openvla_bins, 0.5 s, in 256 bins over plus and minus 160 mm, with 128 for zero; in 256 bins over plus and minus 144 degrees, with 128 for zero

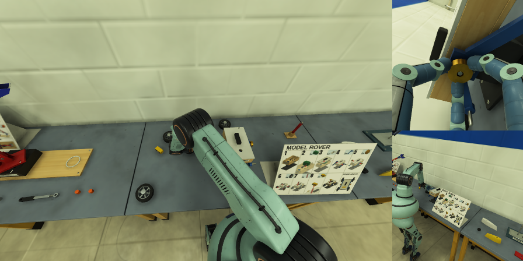R 139 83 747, 100 -4 7, -3 51 86, 26, tips 0 -17 146, 19 11 146, -20 12 146. Base. Camera 767, 0 -62 -78

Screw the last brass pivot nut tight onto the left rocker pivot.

128 131 129 183 125 131 20 128 128 128 128 128 128 128 128 128 128 128 128
